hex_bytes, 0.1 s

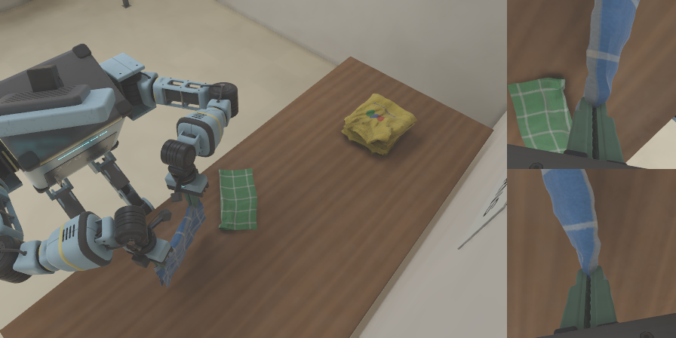R -216 957 406, 16 99 0, 92 -15 -35, 2. L -146 959 600, 11 99 -10, -93 14 34, 2. Base. Camera 1903, 3 79 61, 100 -4 0

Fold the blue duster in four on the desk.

80787382B7D181A78FFFF7FA7EF8158347F1793FCE800800800
